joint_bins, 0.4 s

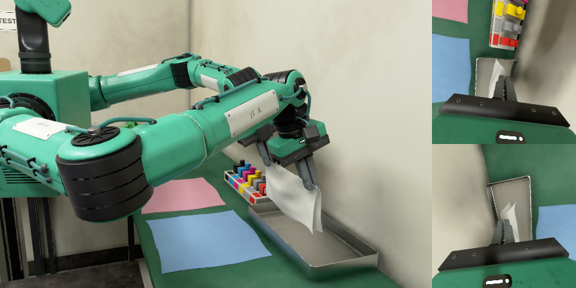R joints 93 54 -80 95 82 -82 -63, 690 -323 169, 38 8 -92, -89 -21 -39, 3. L joints 105 -5 -97 71 83 -88 -1, 650 -138 161, 38 11 -92, 90 21 39, 3. Torso joints 504. Base. Camera 409 -997 428, 12 96 -25, 99 -11 2

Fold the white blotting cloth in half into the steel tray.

122 113 132 91 118 148 106 3 121 108 123 76 113 140 99 1 128 128 128 128
